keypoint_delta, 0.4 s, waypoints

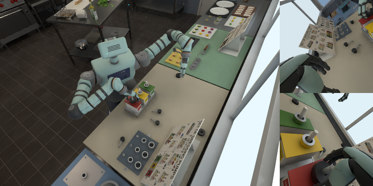R -111 875 667, -1 100 -1, 99 0 -12, 56, tips 13 5 105, 20 74 106, 6 73 106. L 246 768 806, 0 100 0, 15 0 99, 46, tips 13 -10 104, 20 -68 106, 5 -68 105. Base. Camera 1019, -5 77 64, 100 7 0

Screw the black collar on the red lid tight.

R501500499517501438485500566t499499500i500499500m500500500 L501500500499501497500501506t500500500i500500500m500500500
